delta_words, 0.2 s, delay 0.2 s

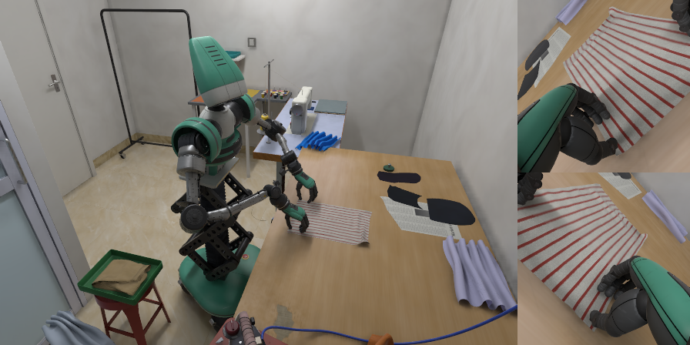R 151 908 1074, 0 100 1, 100 0 -5, 29, tips 15 25 124, 21 69 125, 4 69 125, -13 70 122, -28 72 109. L 216 906 1277, -1 100 -1, -86 0 51, 29, tips 15 -25 124, 21 -69 126, 4 -69 126, -13 -70 121, -28 -72 109. Base. Camera 1731, -1 51 86, 100 1 0

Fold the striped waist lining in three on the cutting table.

R left 2 down 3 away 1 open 1t500500500i500500500m500500500r500500500l500501500 L left 1 down 4 near 1 open 1t500500500i500500500m500500500r500500500l500499500 B500500500
